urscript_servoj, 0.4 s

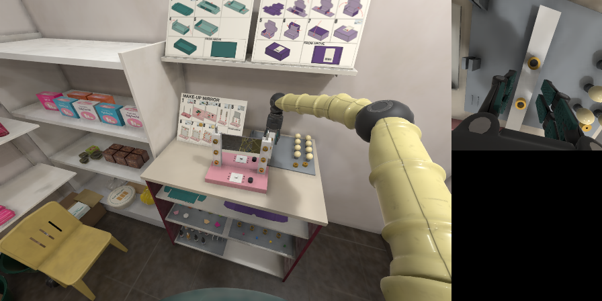R joints 102 21 54 54 119 72 40, 991 -216 80, 0 0 -100, -26 -97 0, 48. Torso joints 677. Base. Camera 136 4 677, 78 4 -63, 5 -100 0
servoj([1.7754, 0.3694, 0.9388, 0.9479, 2.0768, 1.2543, 0.6959])
rq_move(146)
set_torso([0.677])
set_base([0.000, 0.000, 0.0000])

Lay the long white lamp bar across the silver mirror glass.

servoj([1.7454, 0.3647, 0.9285, 0.9498, 2.0591, 1.2157, 0.7055])
